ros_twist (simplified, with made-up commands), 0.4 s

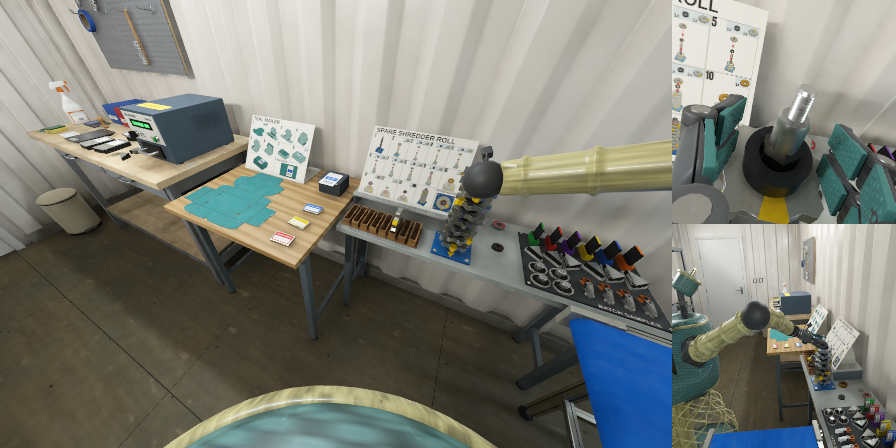R 807 -384 267, 79 -46 -41, -50 -87 0, 76. Base. Camera 135 9 615, 76 8 -64, 11 -99 0

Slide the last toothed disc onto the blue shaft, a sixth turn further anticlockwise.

twist: {linear: {x: -0.046, y: 0.035, z: 0.023}, angular: {x: 0.02, y: 0.02, z: 0.00}}
gripper: {position: 0.062}
cmd_vel: {linear: {x: 0.000, y: 0.000}, angular: {z: 0.000}}
